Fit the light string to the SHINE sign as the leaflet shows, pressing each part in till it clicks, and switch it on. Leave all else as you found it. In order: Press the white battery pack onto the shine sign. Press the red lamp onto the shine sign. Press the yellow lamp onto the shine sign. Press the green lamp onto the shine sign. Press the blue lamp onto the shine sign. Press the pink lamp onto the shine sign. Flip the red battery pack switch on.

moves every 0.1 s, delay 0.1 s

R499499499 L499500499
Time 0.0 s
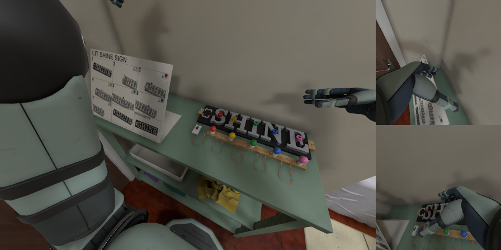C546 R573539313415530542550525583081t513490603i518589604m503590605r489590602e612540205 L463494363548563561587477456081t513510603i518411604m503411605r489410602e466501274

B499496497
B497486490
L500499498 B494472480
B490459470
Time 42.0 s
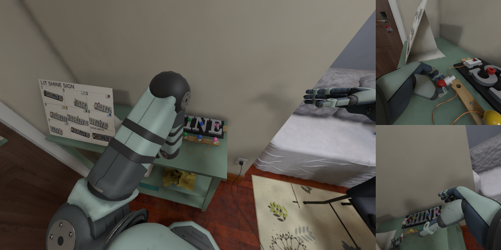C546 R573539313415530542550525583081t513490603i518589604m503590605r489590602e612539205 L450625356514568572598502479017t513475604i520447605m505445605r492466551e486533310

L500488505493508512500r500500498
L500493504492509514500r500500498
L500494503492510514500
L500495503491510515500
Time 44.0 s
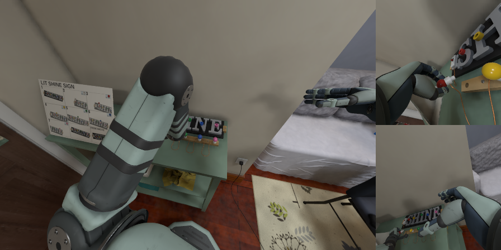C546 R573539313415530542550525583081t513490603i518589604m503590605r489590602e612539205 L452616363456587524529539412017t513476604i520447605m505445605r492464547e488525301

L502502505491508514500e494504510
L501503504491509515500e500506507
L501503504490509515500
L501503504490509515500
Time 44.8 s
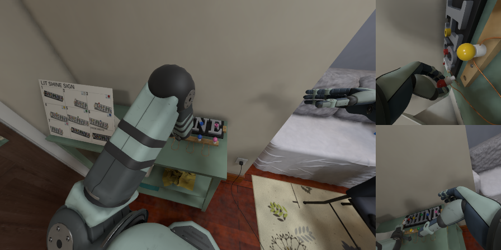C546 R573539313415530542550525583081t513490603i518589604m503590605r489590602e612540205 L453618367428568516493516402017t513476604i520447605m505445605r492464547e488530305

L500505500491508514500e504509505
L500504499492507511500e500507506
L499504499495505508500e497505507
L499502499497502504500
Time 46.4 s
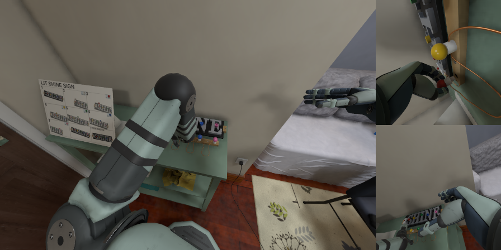C546 R573539313415530542550525583081t513490603i518589604m503590605r489590602e612540205 L453623367417554517480500402017t512476604i520448605m505445605r492464547e490536309

L500505499
L501504498
L503504497
L502503497
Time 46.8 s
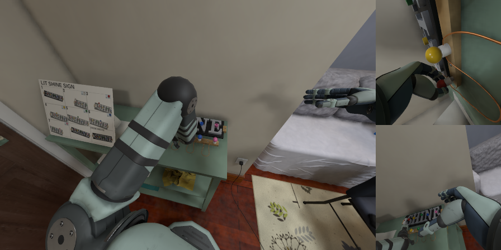C546 R573539313415530542550525583081t513490603i518589604m503590605r489590602e612540204 L454625367417554517480500402017t512476604i520448605m505445605r492464547e491537309

L501501498
hold
hold
L499500499
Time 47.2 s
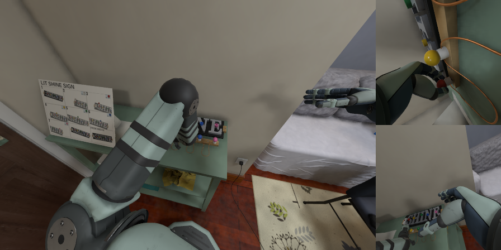C546 R573539313415530542550525583081t513490603i518589604m503590605r489590602e612540204 L455626367417554517480500402017t512476604i520448605m505445605r492464547e491538309

hold
L500501499
L500502499t501495499i499503500m500502500
Lt500499500i500501500m500501500
L499500499t500501500i500499500m500499500
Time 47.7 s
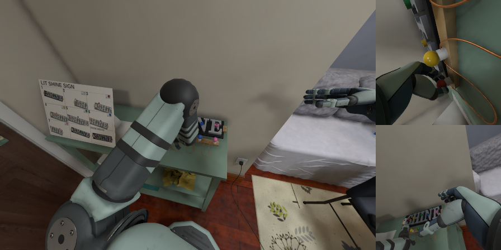C546 R573539313415530542550525583081t513490603i518589604m503590605r489590602e612540204 L455626366417554517480500402018t512476604i520447605m505445605r492464547e491538309

hold
Lt500501500i500499500m500499500
Lt500501500i500499500m500499500
Lt500505500i500496500m500495500
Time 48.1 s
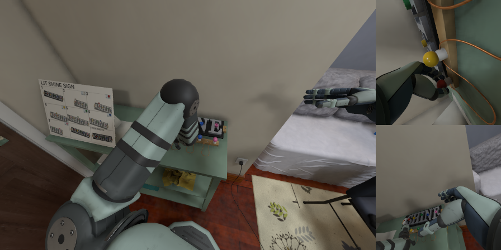C546 R573539313415530542550525583081t513490603i518589604m503590605r489590602e612540205 L455626366417554517480500402021t512478605i520446605m505444605r492464547e491538309

Lt500507500i500492500m500491500r500501504
Li500492500m500494500
Lt501503500m500498500r500500505
Lr500501505
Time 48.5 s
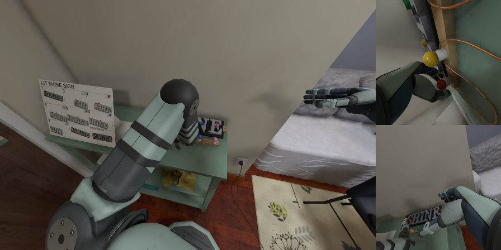C546 R573539313415530542550525583081t513490603i518589604m503590605r489590602e612540205 L455626366417554517480500402034t512484605i520438605m505436605r492465550e491538309

hold
Lr500501503
hold
hold
hold
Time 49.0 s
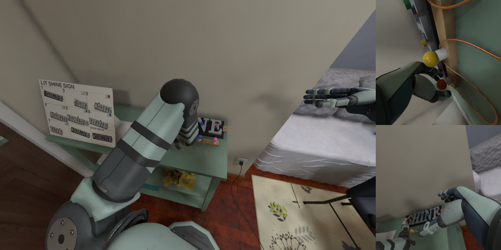C546 R573539313415530542550525583081t513490603i518589604m503590605r489590602e612540205 L455626366417554517480500402035t513485605i520437605m505437605r492466555e491538309

L500495499
L503486498
L506479498501499499500
L505478498501497496500
L502481499502495492500
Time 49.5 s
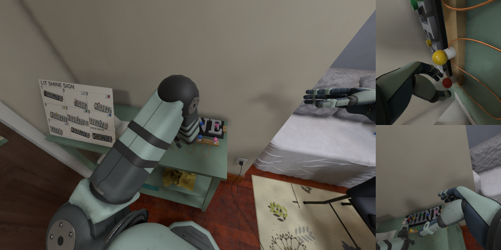C546 R573539313415530542550525583081t513490603i518589604m503590605r489590602e612540204 L457622366418554517481501402035t513485605i520437605m505437605r492466555e491534306

L498488500503492488500
L496493501504490485500
L495495501504489484500
L494495501504489484500
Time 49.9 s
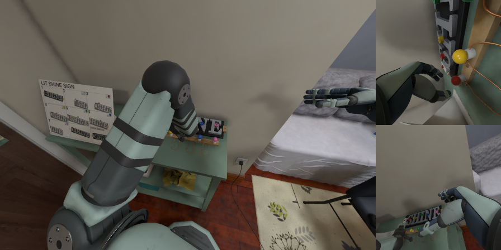C546 R573539313415530542550525583081t513490603i518589604m503590605r489590602e612540205 L457616366427568510494507400035t513485605i520437605m505437605r492466555e483525305

L494495501503489484500
L494495500503488484500
L494495500504488484500
L494496500504489484500
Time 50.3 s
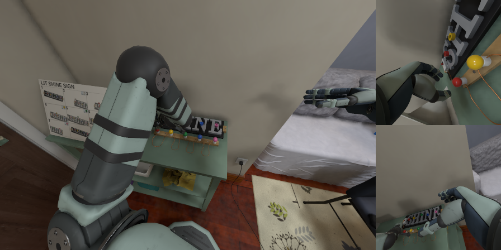C546 R573539313415530542550525583081t513490603i518589604m503590605r489590602e612540205 L456615366441581503510511401035t513485605i520437605m505437605r492466555e476521305

L494496500503489484500
L494496500503489484500
L495497501503489484500
L496500500503489484500
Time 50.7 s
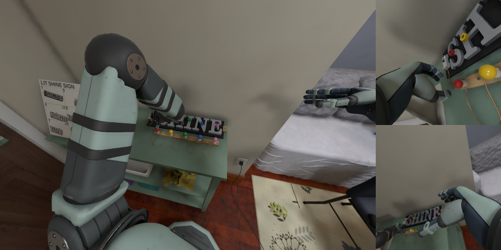C546 R573539313415530542550525583081t513490603i518589604m503590605r489590602e612540205 L455614366461592500528512405035t513485605i520437605m505437605r492466555e466517305

L496502500503489484500
L497503499503489484500
L497503499502489485500
L497502499502491487500
